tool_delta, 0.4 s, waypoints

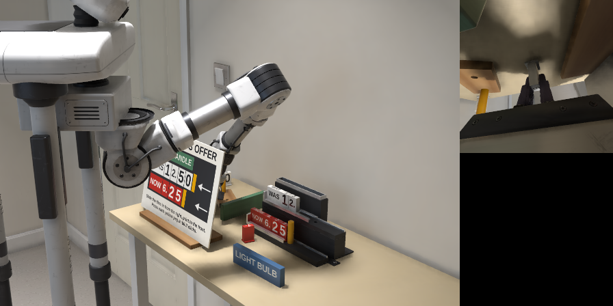R -109 721 1769, -37 81 45, -78 -1 -63, 13. Base. Camera 753, 0 31 95, 100 0 0

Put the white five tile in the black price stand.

R497495443491500488487 B500500500
